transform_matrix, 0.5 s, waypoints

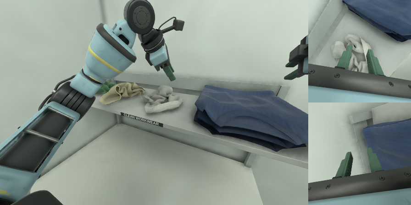R 680 -205 1399, 84 -2 -54, -54 1 -84, 35. L 557 170 1381, 60 -27 -75, -78 -40 -48, 35. Base. Head 26 23. Camera 137 40 1446, 83 40 -39, 44 -90 0
right matrix: -0.023 -0.540 0.841 0.680 -1.000 0.013 -0.019 -0.205 -0.001 -0.842 -0.540 1.399; gripper: 0.035
left matrix: 0.170 -0.779 0.604 0.557 -0.875 -0.401 -0.272 0.170 0.454 -0.482 -0.749 1.381; gripper: 0.035
base: 0.000 0.000 0.000
head: 0.450 0.401

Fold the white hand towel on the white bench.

right matrix: -0.023 -0.540 0.841 0.681 -1.000 0.013 -0.019 -0.205 0.000 -0.842 -0.540 1.399
left matrix: 0.499 -0.750 0.435 0.463 -0.570 -0.662 -0.487 0.270 0.653 -0.005 -0.758 1.298
head: 0.449 0.401
